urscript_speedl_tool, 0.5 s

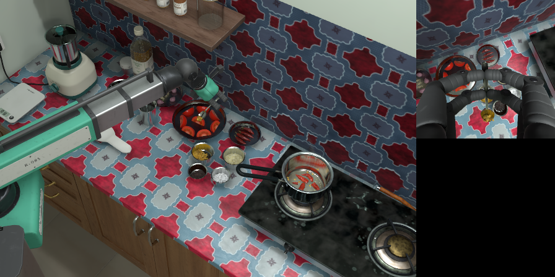R 33 1394 1311, 41 86 30, 58 1 -81, 0, tips 18 -8 129, 18 6 129, -18 9 130, -18 -8 131. Camera 2481, 0 78 63, 100 0 0

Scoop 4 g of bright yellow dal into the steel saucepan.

speedl(in_tool([0.017, 0.062, 0.052, -0.04, -0.35, 0.06]), a=5)
rq_move(255)
set_thumb([0.000, 0.000, 0.000])
set_index([0.000, 0.000, 0.000])
set_middle([0.000, 0.000, 0.000])
set_ring([0.000, 0.000, 0.000])
